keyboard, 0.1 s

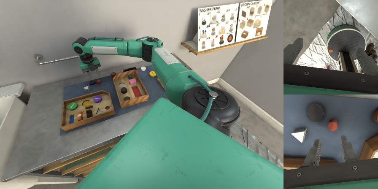R -321 475 556, 0 100 0, 81 0 59, 40. L -514 221 -57, 0 100 0, 64 0 76, 110. Base. Head -50 50. Camera 566, -1 77 64, 100 1 0

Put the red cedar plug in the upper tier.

R> w4
